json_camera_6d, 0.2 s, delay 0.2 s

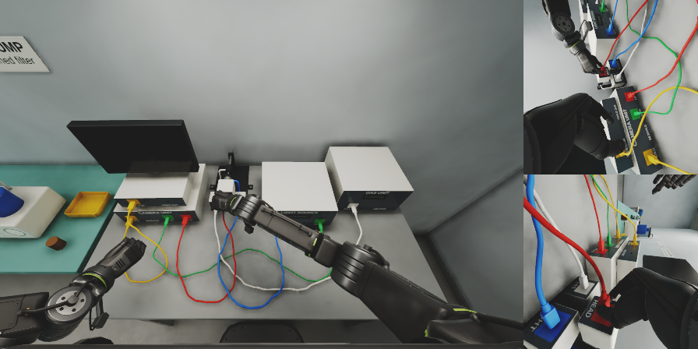R -136 92 736, -5 -14 99, -100 4 -4, 4, tips 20 28 103, 13 52 106, 6 38 52, -8 36 47, -18 35 42. L -367 209 564, -49 -3 87, -77 49 -42, 18, tips 13 -18 104, 13 -61 105, 6 -37 62, -8 -34 56, -18 -32 50. Base. Head 0 50. Camera 1590, 0 -65 -76
{"right": {"position": [-0.136, 0.092, 0.736], "rotation": [0.034, 0.989, 0.142, -0.998, 0.040, -0.041], "gripper": 0.004, "thumb": [0.020, 0.028, 0.103], "index": [0.013, 0.052, 0.106], "middle": [0.006, 0.038, 0.052], "ring": [-0.008, 0.036, 0.047], "little": [-0.018, 0.035, 0.042]}, "left": {"position": [-0.367, 0.209, 0.564], "rotation": [0.414, 0.871, 0.266, -0.766, 0.491, -0.416], "gripper": 0.018, "thumb": [0.013, -0.018, 0.104], "index": [0.013, -0.061, 0.105], "middle": [0.006, -0.037, 0.062], "ring": [-0.008, -0.034, 0.056], "little": [-0.018, -0.032, 0.050]}, "base": [0.000, 0.000, 0.000], "head": [-0.001, 0.869]}

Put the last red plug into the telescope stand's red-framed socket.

{"right": {"position": [-0.133, 0.081, 0.746], "rotation": [0.029, 0.989, 0.147, -0.999, 0.034, -0.037], "gripper": 0.000, "thumb": [0.017, 0.058, 0.089], "index": [0.020, 0.019, 0.087], "middle": [0.006, 0.038, 0.052], "ring": [-0.008, 0.036, 0.047], "little": [-0.018, 0.035, 0.042]}, "left": {"position": [-0.367, 0.208, 0.565], "rotation": [0.413, 0.872, 0.263, -0.766, 0.489, -0.417], "gripper": 0.018, "thumb": [0.013, -0.018, 0.104], "index": [0.013, -0.061, 0.105], "middle": [0.006, -0.037, 0.062], "ring": [-0.008, -0.034, 0.055], "little": [-0.018, -0.033, 0.049]}, "base": [0.000, 0.000, 0.000], "head": [0.000, 0.869]}
